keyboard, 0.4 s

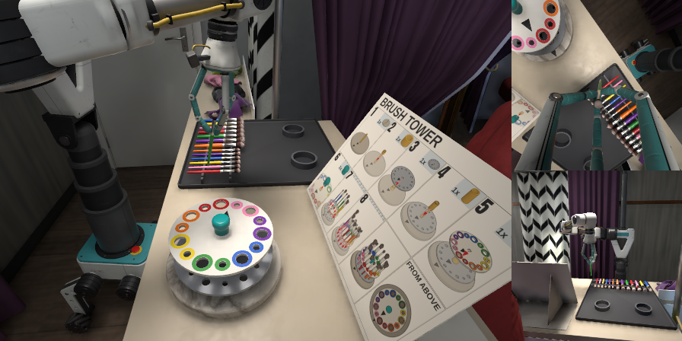R -97 291 611, -14 99 -1, -42 -5 90, 5, tips 0 -5 199, 14 8 199, -4 3 199. Base. Camera 466, 0 56 83, 100 0 0

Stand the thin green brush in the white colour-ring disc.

> d12 r66 s76 l3 x5
